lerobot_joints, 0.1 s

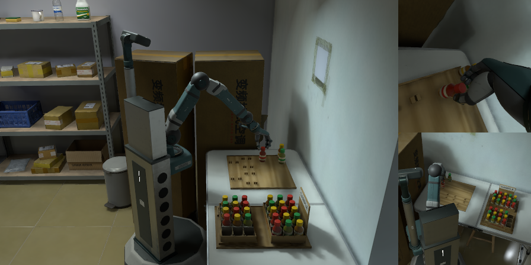R joints 28 24 113 4 -16, 556 -254 102, -4 -17 -98, 97 -25 0, 37, tips 15 20 125, 21 73 125, 4 73 125. Torso joints 468. Base. Camera -965 -1462 1063, 59 70 -41, 76 -65 -2
{"j1.pos": 27.6, "j2.pos": 24.4, "j3.pos": 113.0, "j4.pos": 4.3, "j5.pos": -16.3, "grip.pos": 39, "thumb_x.pos": 14.9, "thumb_y.pos": 20.4, "thumb_z.pos": 124.7, "index_x.pos": 21.4, "index_y.pos": 73.1, "index_z.pos": 125.5, "middle_x.pos": 4.3, "middle_y.pos": 72.6, "middle_z.pos": 125.4, "t1.pos": 467.9, "forward.pos": 0.0, "left.pos": 0.0, "turn_left.pos": 0.0}

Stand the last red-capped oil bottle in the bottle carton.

{"j1.pos": 27.6, "j2.pos": 24.9, "j3.pos": 113.1, "j4.pos": 3.6, "j5.pos": -16.3, "grip.pos": 39, "thumb_x.pos": 15.0, "thumb_y.pos": 20.5, "thumb_z.pos": 124.7, "index_x.pos": 21.4, "index_y.pos": 73.0, "index_z.pos": 125.5, "middle_x.pos": 4.6, "middle_y.pos": 73.4, "middle_z.pos": 125.5, "t1.pos": 467.9, "forward.pos": -0.3, "left.pos": 0.0, "turn_left.pos": 0.0}
